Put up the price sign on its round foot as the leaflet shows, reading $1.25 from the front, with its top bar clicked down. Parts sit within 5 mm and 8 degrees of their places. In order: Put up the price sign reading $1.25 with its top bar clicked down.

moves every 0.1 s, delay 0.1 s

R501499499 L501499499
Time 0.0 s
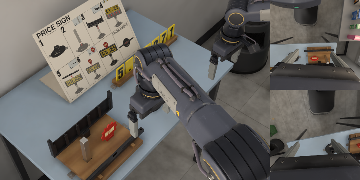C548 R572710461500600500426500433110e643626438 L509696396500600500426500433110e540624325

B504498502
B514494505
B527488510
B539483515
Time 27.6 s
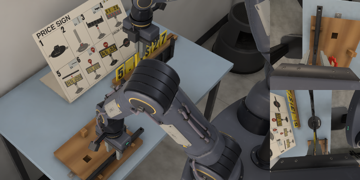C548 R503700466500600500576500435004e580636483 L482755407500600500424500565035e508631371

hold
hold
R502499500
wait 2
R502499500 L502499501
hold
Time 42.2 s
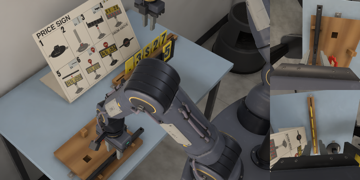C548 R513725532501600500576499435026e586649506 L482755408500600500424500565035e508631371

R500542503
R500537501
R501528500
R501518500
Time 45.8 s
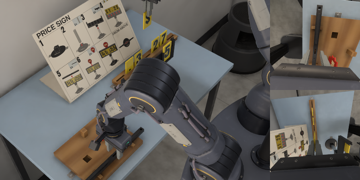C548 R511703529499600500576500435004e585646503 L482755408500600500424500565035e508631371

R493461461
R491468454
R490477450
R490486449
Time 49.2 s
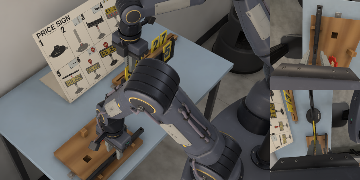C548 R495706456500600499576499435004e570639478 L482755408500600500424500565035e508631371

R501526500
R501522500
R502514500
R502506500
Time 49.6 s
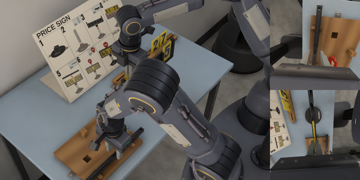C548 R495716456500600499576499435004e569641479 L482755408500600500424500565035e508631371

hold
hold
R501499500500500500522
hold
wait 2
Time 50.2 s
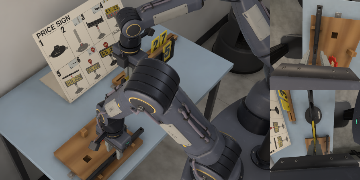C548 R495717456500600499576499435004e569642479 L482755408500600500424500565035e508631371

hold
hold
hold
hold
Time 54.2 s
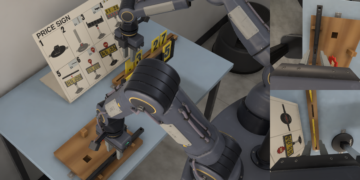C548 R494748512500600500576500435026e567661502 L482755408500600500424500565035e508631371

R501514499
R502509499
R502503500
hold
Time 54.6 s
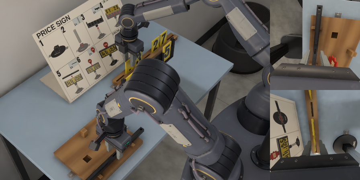C548 R494753512500600500576500435026e566664503 L482755408500600500424500565035e508631371

R501499500500500500474
hold
hold
hold
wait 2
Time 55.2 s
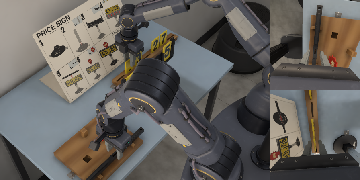C548 R494753512500600500576500435016e566664503 L482755408500600500424500565035e508631371

hold
R501499500
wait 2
R501493500
R501485500
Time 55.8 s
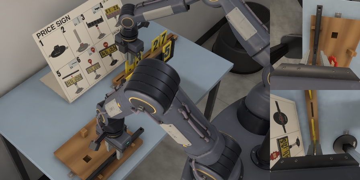C548 R494753512500600500576500435004e566664503 L482755408500600500424500565035e508631371

R501474499
R501466499
R501456499
R502450499
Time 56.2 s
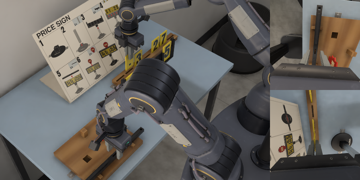C548 R494743512500600500576500434004e568660502 L482755408500600500424500565035e508631371

R503448497
R503447494
R505448491
R507449487
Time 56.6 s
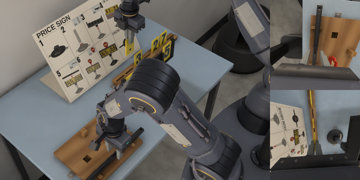C548 R494721511500600500576500435004e571652498 L482755408500600500424500565035e508631371

R511455480
R515460471
R519473464
R521485459e520482492
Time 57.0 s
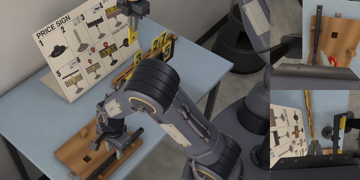C548 R498701502500600500576500435004e577643492 L482755408500600500424500565035e508631371

R521494458
R521499458
R519502463
R517503469
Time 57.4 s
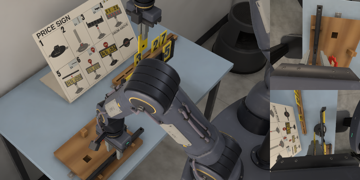C548 R507698484500600500576500434004e585636488 L482755408500600500424500565035e508631371

R511505481
R505506491
R502504497500499500500
hold
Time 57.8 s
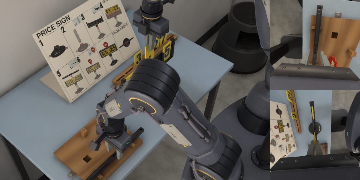C548 R511700475500600500576500435004e589633486 L482755408500600500424500565035e508631371

R501499500500500500500
hold
R502500500
R502504500
R501507501
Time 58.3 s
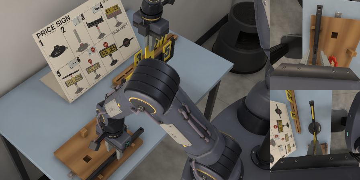C548 R511701475500600500576500435004e589633486 L482755408500600500424500565035e508631371

R501508500
R501508500
R501510500
R501514500
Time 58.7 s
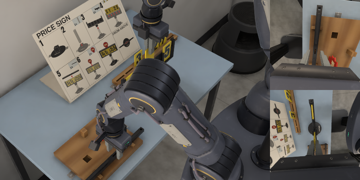C548 R511704475500600500576500435004e588634487 L482755408500600500424500565035e508631371

R502522500
R502527500
R501521500
R501513500
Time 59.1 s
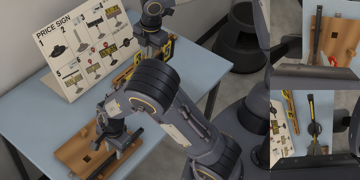C548 R511713475500600500576500435004e586635488 L482755408500600500424500565035e508631371

R501506500
hold
hold
hold
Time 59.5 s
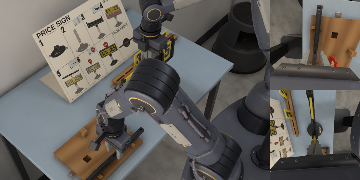C548 R511717475500600500576500435004e585636489 L482755408500600500424500565035e508631371

R502499499501500500522
hold
R501499500500500500500
hold
hold
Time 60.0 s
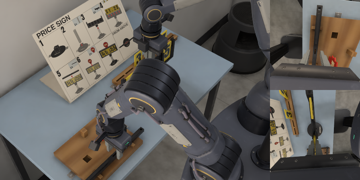C548 R511717475500600500576500435009e585636488 L482755408500600500424500565035e508631371

hold
hold
hold
R501494500
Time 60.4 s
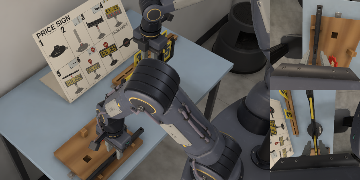C548 R511717475500600500576500435026e585636488 L482755408500600500424500565035e508631371

R501487500
R502479502
R503476508
R505479523
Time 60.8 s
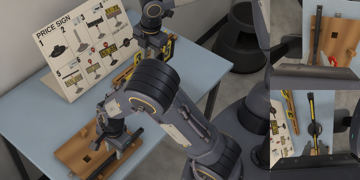C548 R511712476500600500576500435026e587635488 L482755408500600500424500565035e508631371

R506486538
R508492546
R509496550
R509499552
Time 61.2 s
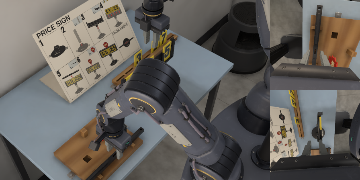C548 R513705490500600500576500435026e591635491 L482755408500600500424500565035e508631371

R508501551
R508503549
R508506548
R508512546
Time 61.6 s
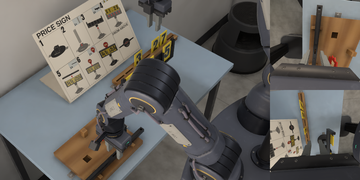C548 R517706512500600500576500435026e593638497 L482755408500600500424500565035e508631371

R508518544
R507524541
R506529535
R505534528
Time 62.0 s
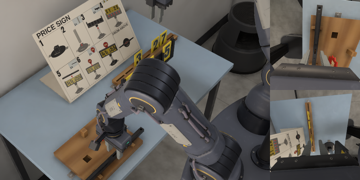C548 R519713531500600500576500435026e592644504 L482755408500600500424500565035e508631371

R504537521e497518516
R503541516
R503541511500501501500
R502539506
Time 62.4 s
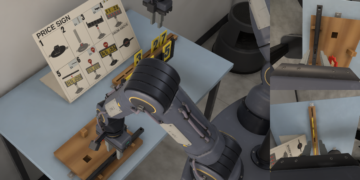C548 R521730542500600500576500435026e590651510 L482755408500600500424500565035e508631371

R501531503
R501521501
R501513499
R501505499
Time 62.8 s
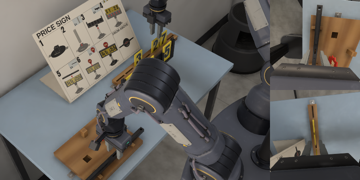C548 R521744544500600500575500434026e588657514 L482755408500600500424500565035e508631371

R501501499
hold
hold
R501506499 L501506500
R501513499 L501513500
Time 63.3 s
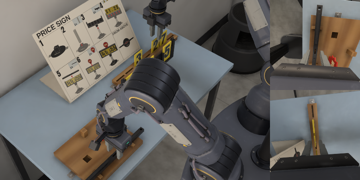C548 R521746544500600500575500434026e588657514 L482755408500600500424500565035e508631371

R500517500 L501516499e490507514
R500515500 L500515499
R501508499 L501508500
hold
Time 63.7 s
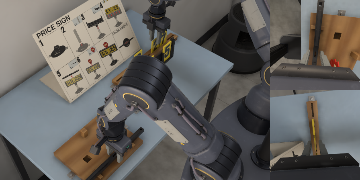C548 R521751544500600500575500434026e587660515 L483760408500600500424500565035e504634376

L501499499
R501499500500500500474 L500499499500500500466
R501500500
hold
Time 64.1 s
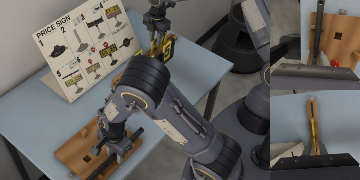C548 R521753544500600500575500434026e587660515 L483762408500600500424500565035e504634376

hold
hold
hold
hold
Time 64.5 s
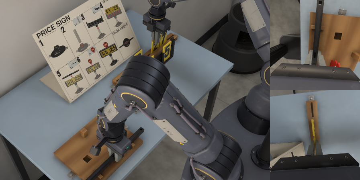C548 R521753544500600500575500434004e586660516 L482762408500600500424500565015e504634376

hold
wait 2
R501492499
R501484499
R500473499
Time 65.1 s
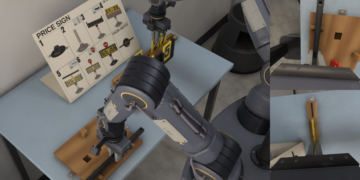C548 R521751544500600500575500434004e587660515 L482762408500600500424500565015e504634376

R500464500
R501455500
R501449499
R501446499
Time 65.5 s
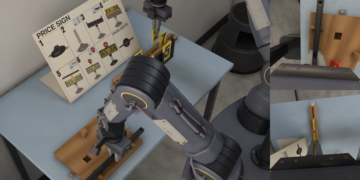C548 R521734544500600500575500434004e589654512 L482762408500600500424500565015e504634376

R500446497
R500446494
R501447491
R501448485
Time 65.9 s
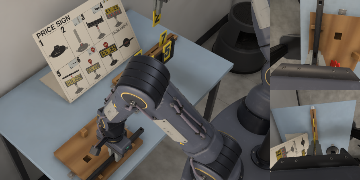C548 R521711542500600500575500434004e591647507 L482762408500600500424500565015e504634376

R500451478
R500457470
R500463461
R500473454500499500500
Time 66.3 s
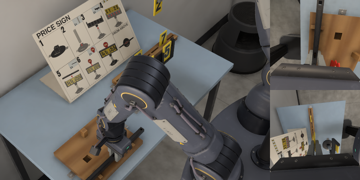C548 R521691532500600500575500434004e592641501 L482762408500600500424500565015e504634376

R500483449
R500492446e509488487 L501500500
R499497445
R499500446
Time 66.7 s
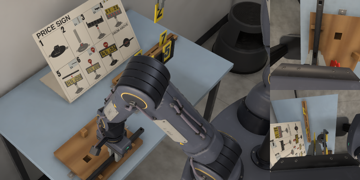C548 R520685510500600500576501435004e597634494 L482762408500600500424500565015e504634377

R500503448
R500511457
R500519467
R501525480
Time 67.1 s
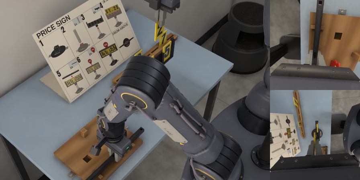C548 R520688489500600500576500435004e599631488 L482762408500600500424500565015e504634377

R501527489
R501523496
R501516499
R502508500
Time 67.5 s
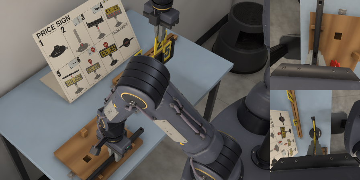C548 R520699485500600500576500435004e598631488 L482762408500600500424500565015e504634377

R502502500
hold
hold
R501503500
R501507500500500499500
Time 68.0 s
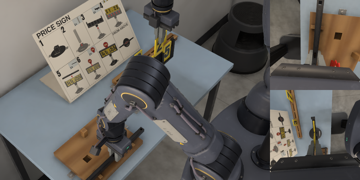C548 R520700485500600500576500435004e598631489 L482762408500600500424500565015e504634377

R501508500
R501508500
R501510500
R501514500
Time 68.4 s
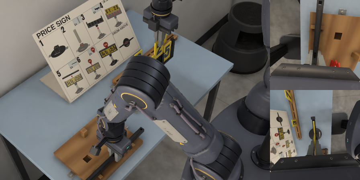C548 R520704485501600500576499435004e597632489 L482762408500600500424500565015e504634376

R501522499
R502527499
R501522500
R501513500
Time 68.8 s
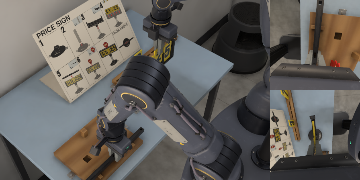C548 R520714485501600500576499435004e595633491 L482762408500600500424500565015e504634377

R502506499
hold
R501499500
hold
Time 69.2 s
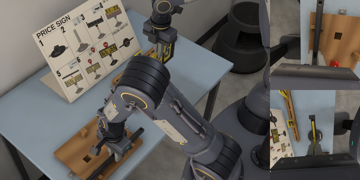C548 R520717485501600500576500435004e594634491 L482762408500600500424500565015e504634377

hold
R501499499500500500522
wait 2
R501500500
hold
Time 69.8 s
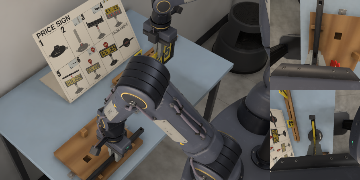C548 R520717485501600500576499435006e594634491 L482762408500600500424500565015e504634377

hold
hold
hold
R501492500 L501493500
R501484500 L501483500
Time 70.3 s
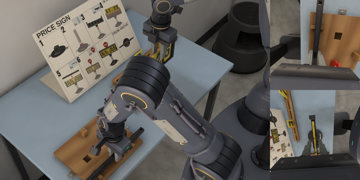C548 R520717485501600500576499435026e594634491 L482762408500600500424500565015e504634376

R504478502 L501469499
R508475508500500500505 L501456500
R518478520 L502449501
R528484531500500500510 L503446503
